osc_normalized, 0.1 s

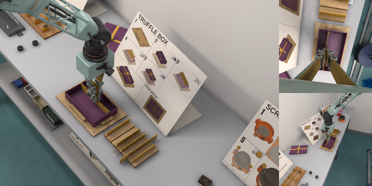R 913 -172 53, 0 0 -100, -100 0 0, 1. Camera 188 -1094 1491, 47 44 -77, 75 -66 8

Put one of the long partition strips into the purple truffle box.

[-0.002, -0.002, -0.006, 0.000, 0.000, 0.000, 1.00]
